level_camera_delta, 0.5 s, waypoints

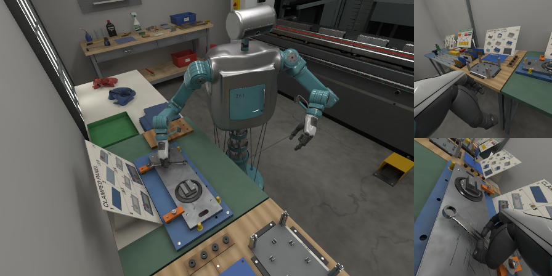R -258 793 735, 0 100 0, -3 0 -100, 5, tips 18 31 107, 19 58 109, 6 44 67. L 352 655 707, -50 87 0, -1 -1 100, 37, tips 15 -11 124, 15 -82 126, 6 -44 74. Base. Camera 828, -4 65 76, 100 7 0

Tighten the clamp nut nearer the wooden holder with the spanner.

R498499477500525500495t500502498i501495497m500500500 L500500500500500500501t500500500i501501500m500500500 B500500500
